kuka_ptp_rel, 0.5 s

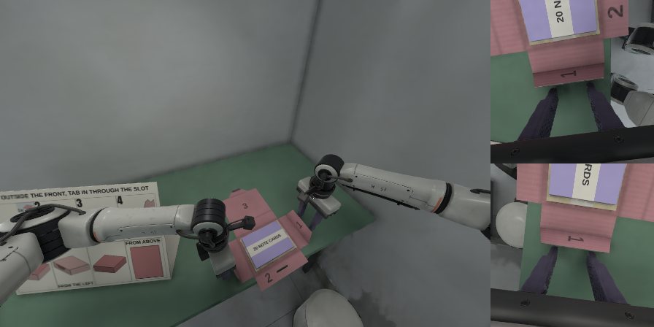R joints 71 43 -88 91 -104 79 -67, 482 -225 32, 0 0 -100, 89 45 0, 50. L joints 61 28 -87 115 -117 91 23, 336 70 31, 0 0 -100, -89 -45 0, 50. Torso joints 404. Base. Head 0 40. Camera 155 0 583, 77 0 -64, 0 -100 0

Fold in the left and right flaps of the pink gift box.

R: PTP_REL {A1 -1.88, A2 -1.37, A3 -0.79, A4 -1.28, A5 -1.60, A6 -1.98, A7 1.11}
L: PTP_REL {A1 -1.39, A2 -1.51, A3 -1.26, A4 -3.34, A5 -1.96, A6 -1.96, A7 -1.08}
